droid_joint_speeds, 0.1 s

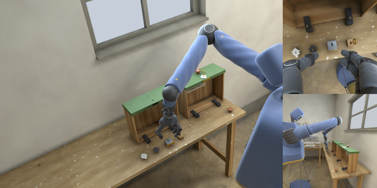R joints 114 4 -111 113 -69 6 -46, 629 137 116, 17 -4 -98, -45 -89 -4, 66, tips 0 -45 176, 15 43 178, -15 43 178. Torso joints 543. Base. Camera -236 947 1268, 65 -50 -57, -68 -72 -15

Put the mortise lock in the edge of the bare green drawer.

[-0.10, -0.02, -0.07, -0.03, 0.04, -0.11, -0.02, 0.57, 0.000, 0.000, 0.000, 0.000, 0.000, 0.000, 0.000, 0.000, 0.000, 0.000, 0.000, 0.000, 0.00]
